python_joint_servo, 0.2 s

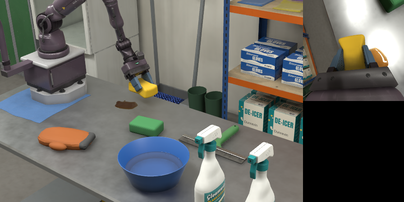R joints -12 48 22 128 -127 48 -22, 362 136 74, 64 -12 -76, -19 -98 0, 48. Camera 1571 -1219 926, -58 67 -45, 77 64 -5
arm.servo_j([-0.206, 0.839, 0.384, 2.241, -2.218, 0.836, -0.387])
arm.gripper.move(0.048)

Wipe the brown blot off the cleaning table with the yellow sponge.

arm.servo_j([-0.226, 0.904, 0.384, 2.236, -2.250, 0.884, -0.337])
arm.gripper.move(0.046)
